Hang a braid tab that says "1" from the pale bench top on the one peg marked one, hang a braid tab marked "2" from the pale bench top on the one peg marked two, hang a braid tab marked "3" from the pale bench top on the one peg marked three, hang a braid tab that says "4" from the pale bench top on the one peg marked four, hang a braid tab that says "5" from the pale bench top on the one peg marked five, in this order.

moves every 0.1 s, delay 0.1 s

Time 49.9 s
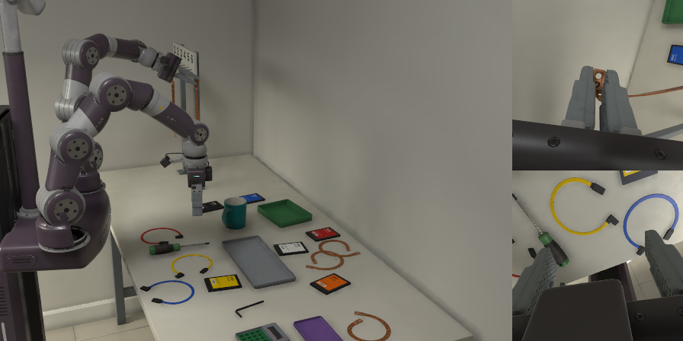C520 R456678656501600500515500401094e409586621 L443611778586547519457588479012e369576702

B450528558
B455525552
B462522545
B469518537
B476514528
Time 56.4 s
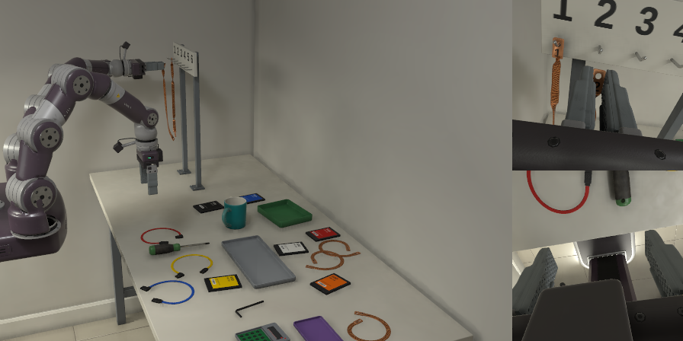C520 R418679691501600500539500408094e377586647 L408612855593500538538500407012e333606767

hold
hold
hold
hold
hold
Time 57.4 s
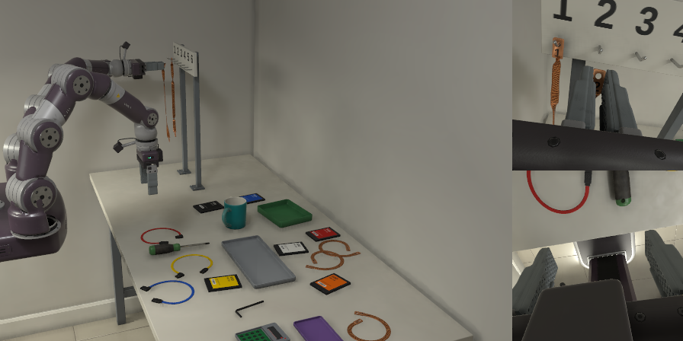C520 R418679691501600500539500408094e377586647 L408612855593500538538500407012e333606767

hold
hold
hold
hold
hold
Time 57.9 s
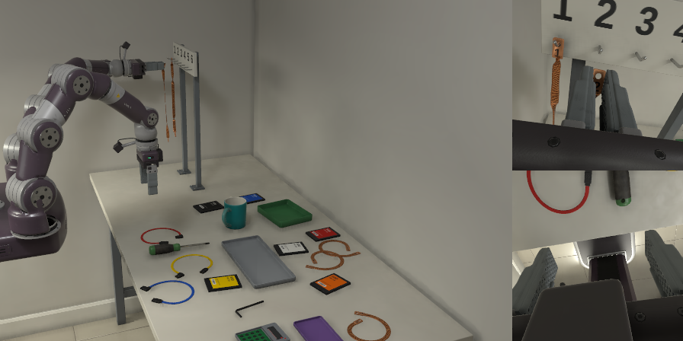C520 R418679691501600500539500408094e377586647 L408612855593500538538500407012e333606767

hold
hold
hold
hold
hold
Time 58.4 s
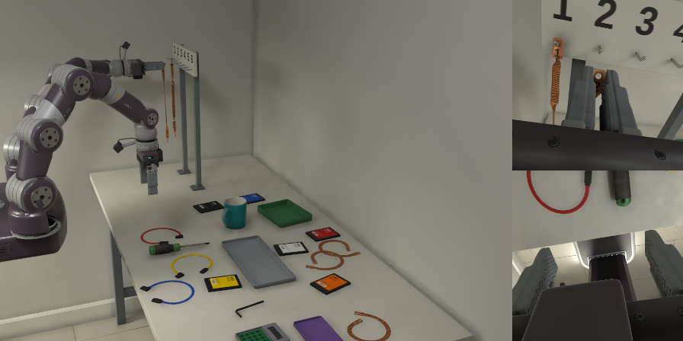C520 R418679691501600500539500408094e377586647 L408612855593500538538500407012e333606767

hold
hold
L500498498
L501495499
L503492500
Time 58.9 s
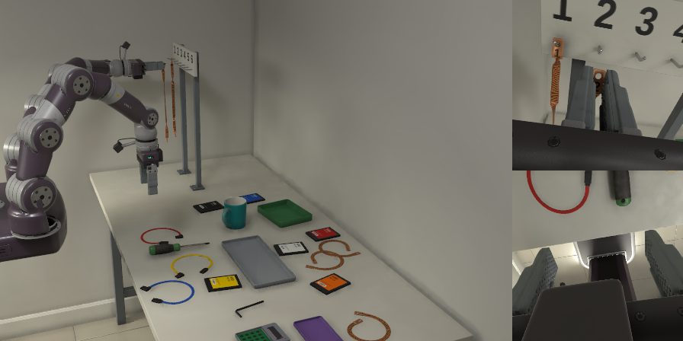C520 R418679691501600500539500408094e377586647 L408612855593500538538500407012e333606767

L505489501
L506487501
L506488501
L505489501
L505494501
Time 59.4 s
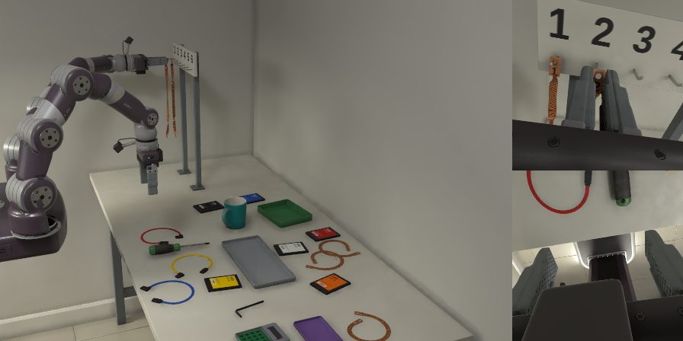C520 R418679691501600500539500408094e377586647 L411607856593500537537500407012e335608769

L504499501
L504502500
L504502500
L504502500
L503502500
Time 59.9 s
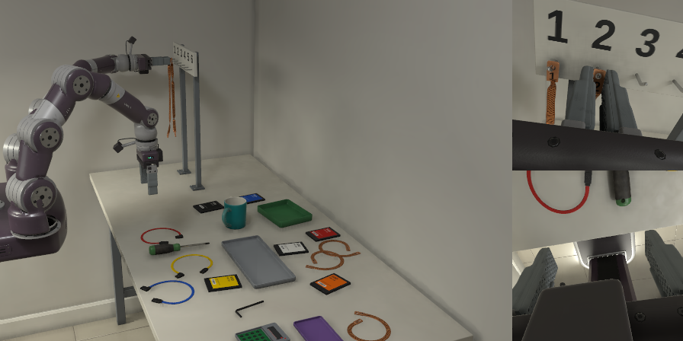C520 R418679691501600500539500408094e377586647 L414607858593500538538500407012e337612770

L503502500
L504502500
L505501500
L504499500
L503498500
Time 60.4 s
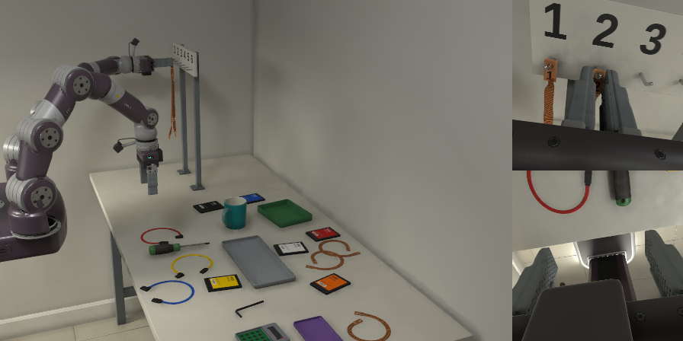C520 R418679691501600500539500408094e377586647 L416609859593500538538500407012e338615772

L503498499
hold
hold
hold
L499499498
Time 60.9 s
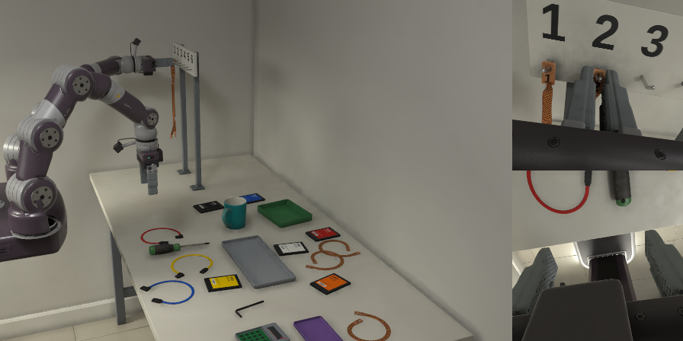C520 R418679691501600500539500408094e377586647 L418609859593500538538500407011e339617773

hold
hold
L499499497
hold
hold
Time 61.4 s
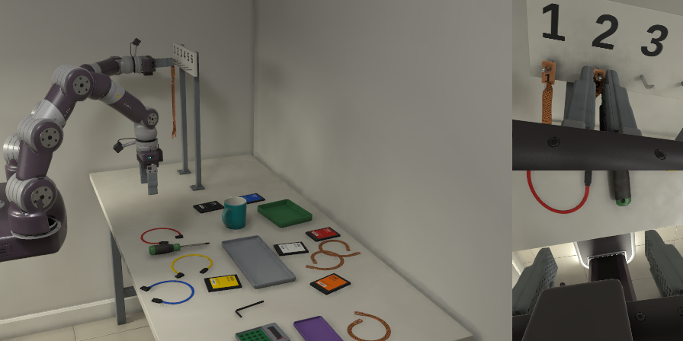C520 R418679691501600500539500408094e377586647 L418609859593500538538500407011e339617773

hold
L499499498
hold
hold
hold
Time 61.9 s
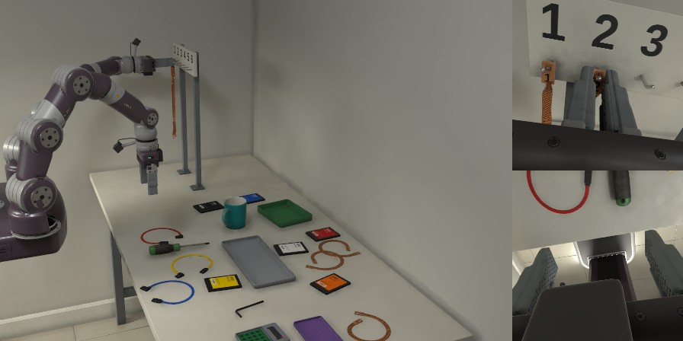C520 R418679691501600500539500408094e377586647 L418609859593500538538500407011e339617773

hold
hold
hold
hold
hold
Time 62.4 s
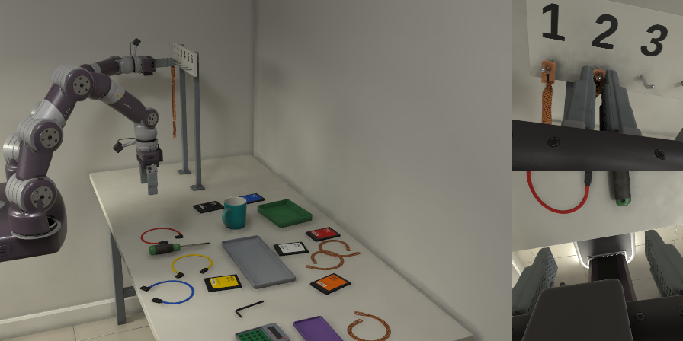C520 R418679691501600500539500408094e377586647 L418609859593500538538500407011e339617773

hold
L499499498500500500512
hold
hold
hold
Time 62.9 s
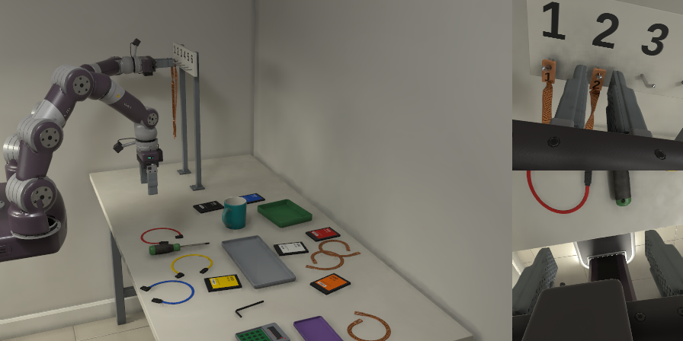C520 R418679691501600500539500408094e377586647 L418609859593500538538500407023e339617773

L497498497
L492497495
L484497491
L474496487
L468500481498499502514
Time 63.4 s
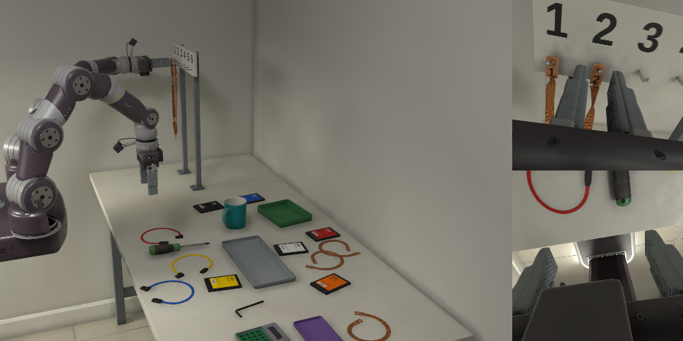C520 R418679691501600500539500408094e377586647 L411609856593499538538500407023e335608769

L466509472493498507500
L474523463489499513500
L492538456490503519500
L507547455493506523500
L513551456495509525500
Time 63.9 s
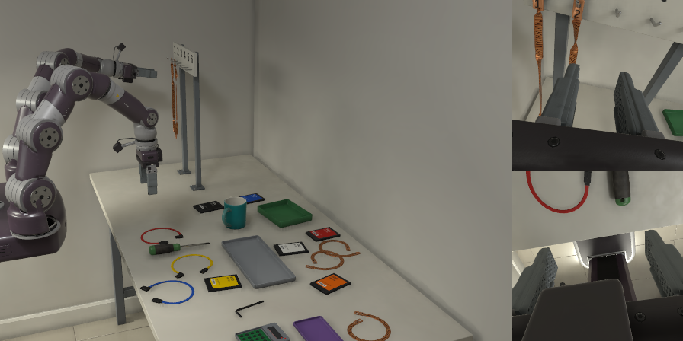C520 R418679690501600500539500408094e377586647 L403623837590527535537497407037e330592753

L514551456496511525500
L513551455497512525500
L513550454498513525500
L513550454499514525500
L512549455500515524500
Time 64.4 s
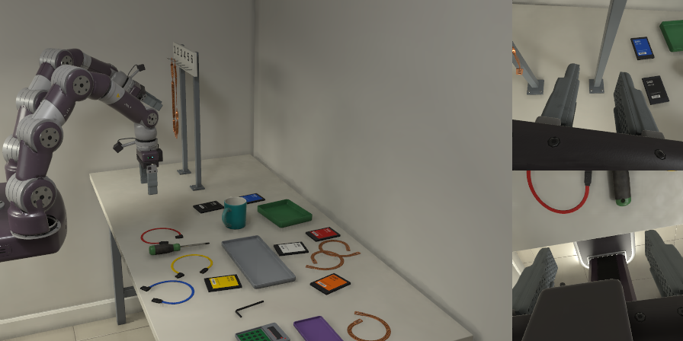C520 R418679691501600500539500408094e377586647 L409648817577562517519504402037e334590748

L511549456501517523500
L511546457501518522500
L510544458501518521500
L509539462501515517500
L508532468499512512500
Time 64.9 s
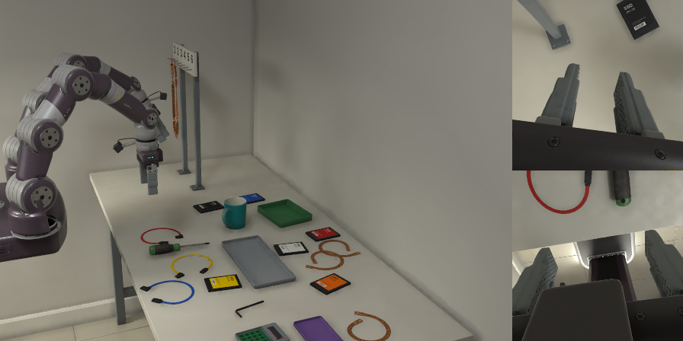C520 R418679691501600500539500408094e377586647 L416676792546589498482507402037e348594746

L506523476498508508500
L504516483498505505500
L501509489
L500503494499501501500
hold
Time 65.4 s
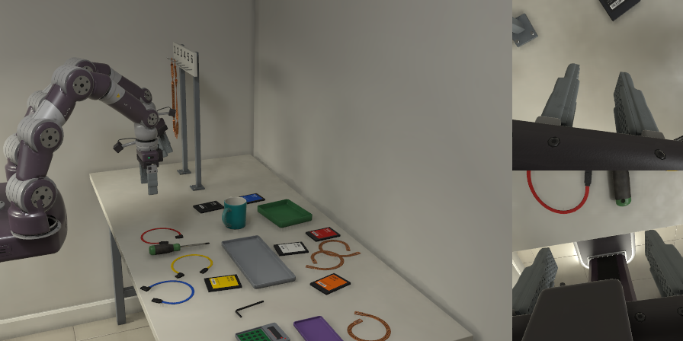C520 R418679691501600500539500408094e377586647 L418684784538592493474503404037e353597746

hold
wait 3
L500498500
hold
hold
hold
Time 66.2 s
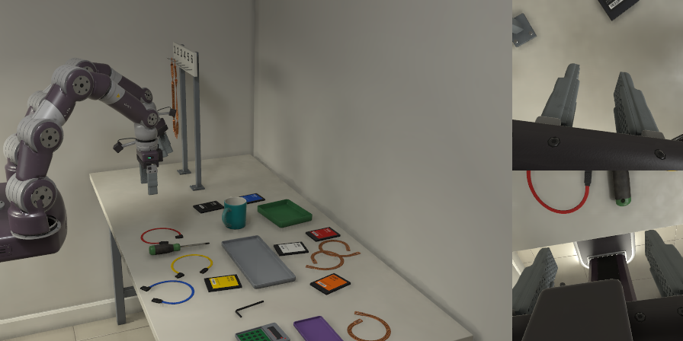C520 R418679691501600500539500408094e377586647 L418684785537592492473502404037e353598746

B502499499
B508496494
B517491488
B526486481
B535480474
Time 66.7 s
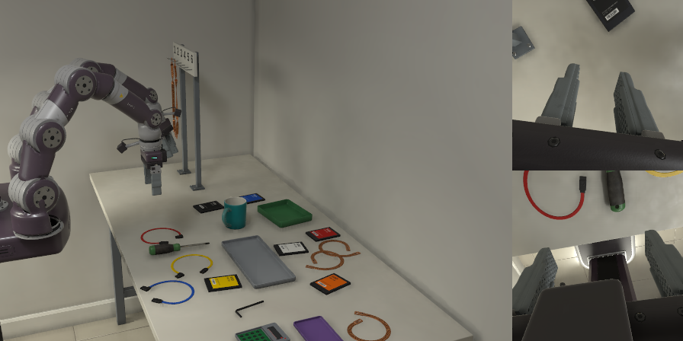C520 R426678687501600500536500407094e384586644 L429684781537592491470502405037e364598744

B542476468
B549472464
B554470460
B557468457
B558466456
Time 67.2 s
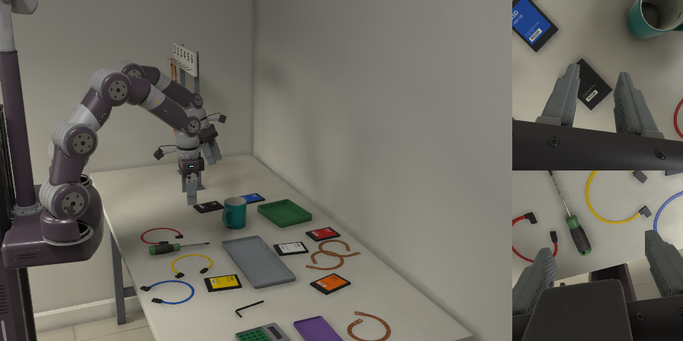C520 R456679670501600500524500403094e406586634 L471684762536592486459502409037e396598735

B559465456
B558466457
B554469459
B550472462
B544475467
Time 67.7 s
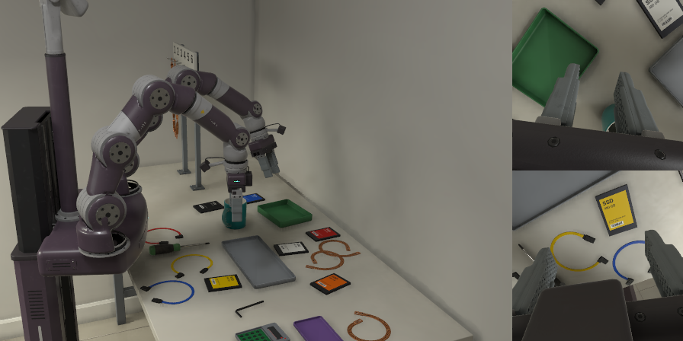C520 R491679641501600500508500400094e436586615 L521684731533593481445502417037e443597716

B538479472
B530484478
B521489484
B511494492
hold
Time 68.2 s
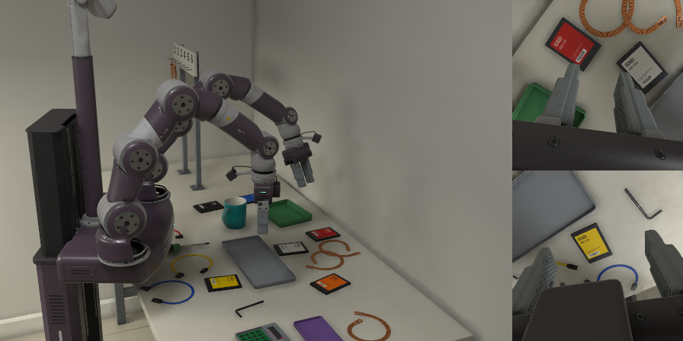C520 R508679624501600500500500400094e452585601 L545684711531593478438502422037e469597701

hold
hold
hold
hold
hold
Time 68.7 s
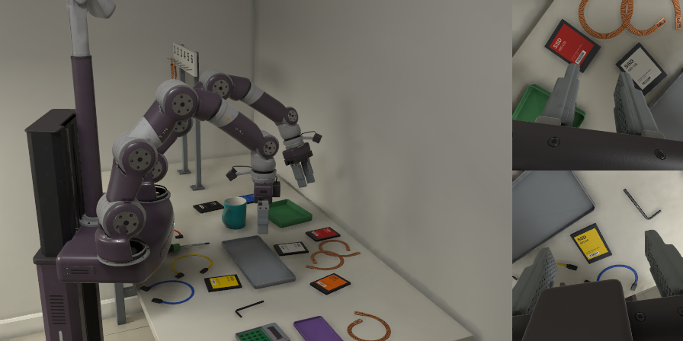C520 R508679625501600500500500400094e453586600 L545684711531592478438502422037e470598701

hold
hold
hold
hold
L500502493500501501500
L500505486500504502500
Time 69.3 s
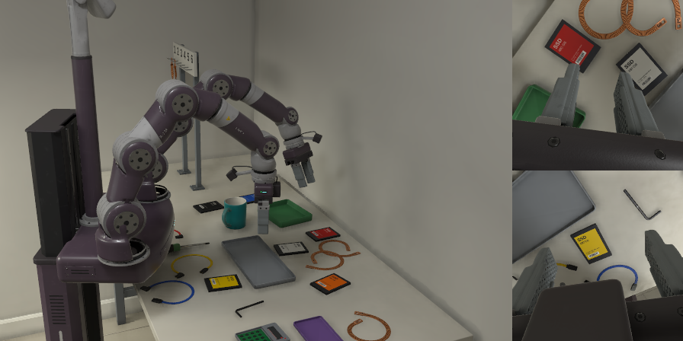C520 R508679625501600500500500400094e453586600 L545684711531592478438502422037e470598701

L501510476502508503500
L502516466505513504500
L502522455508518506500
L503527447510523507500
L504532444512525506500
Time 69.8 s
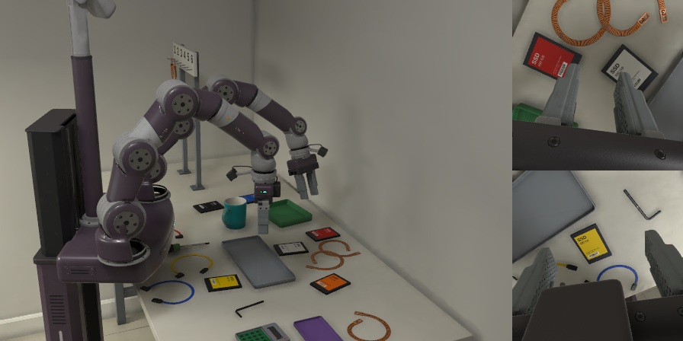C520 R508679625501600500500500400094e453586600 L546693694518596481421502439037e479603691

L503536448513525505500
L502544456512523506500
L502549466511520506500
L501547479508513504500
L500541489504507502500
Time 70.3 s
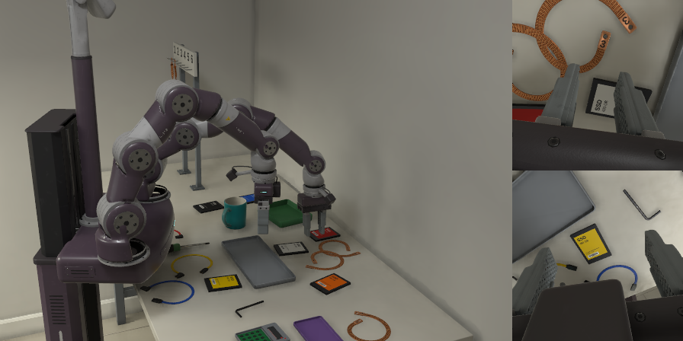C520 R508679624501600500500500400094e453586600 L548713672502600497403501474037e489617677

L499529495
L499518499
L499507500
hold
hold
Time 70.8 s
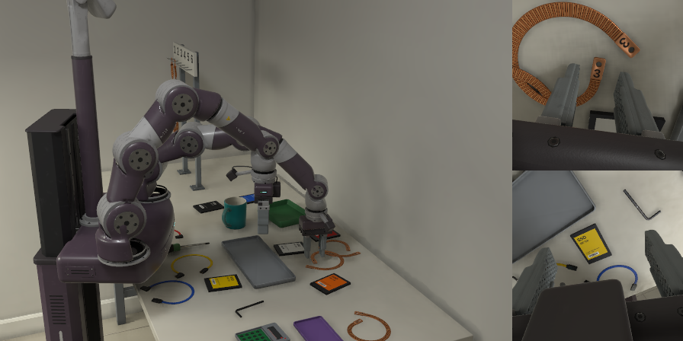C520 R508679624501600500500500400094e453586600 L548728669500600500402500481037e493627673

hold
hold
L499500501500500500483
L499503502
L499504502
L499504502
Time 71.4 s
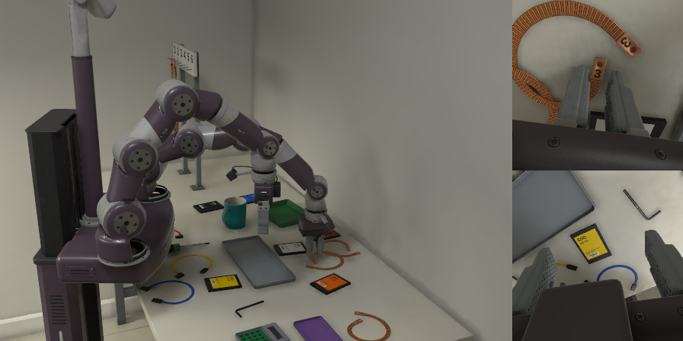C520 R508679624501600500500500400094e453586600 L548728669500600500402500480020e493628674

L499504502
L499504502
L499504502
L499504501
L499504500500500500500
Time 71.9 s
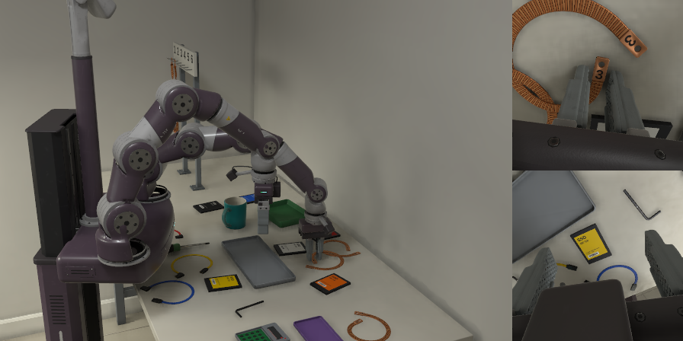C520 R508679624501600500500500400094e453586600 L548731671500600500402500480020e494630674

L499504499
L499504499
L499499500
hold
hold
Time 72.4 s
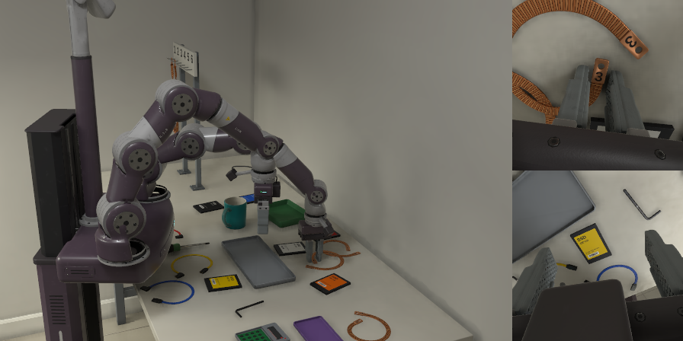C520 R508679624501600500500500400094e453586600 L548732671500600500402500480020e494631674

L499499499
hold
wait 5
L499498499500500500479
hold
hold
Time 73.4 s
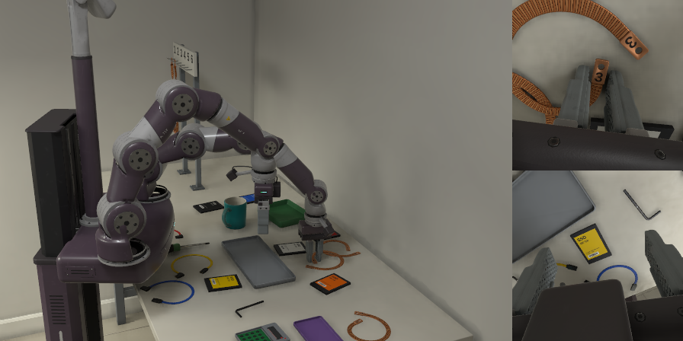C520 R508679624501600500500500400094e453586600 L548732670500600500402500480012e494631674

hold
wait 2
L499493500
L498486500
L497475500500499499500
L496466500499498498500
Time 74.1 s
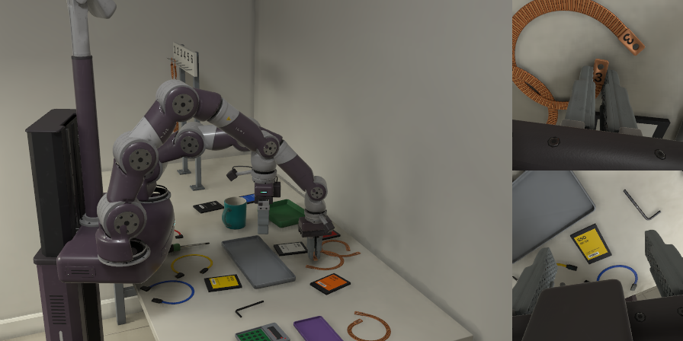C520 R508679624501600500500500400094e453586600 L548727670501600500402501480012e493626674

L496454499496496497500
L496446498494493496500
L496439498491490495500
L495436498488488494500
L495434499486487493500
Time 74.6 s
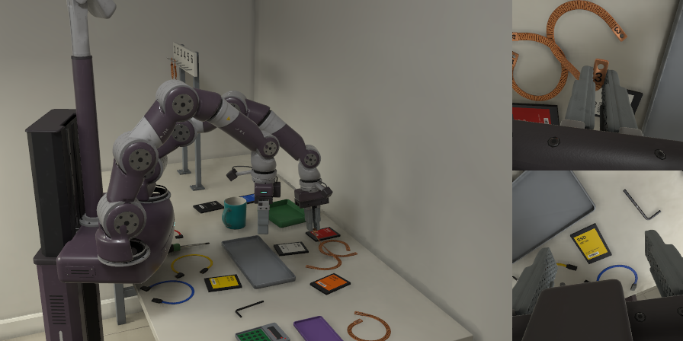C520 R508679624501600500500500400094e453586600 L546701670510599490406506468012e484609677

L495435501485486493500
L494435506485486493500
L492437512486485492500
L488439519486483491500
L485443527486482492500
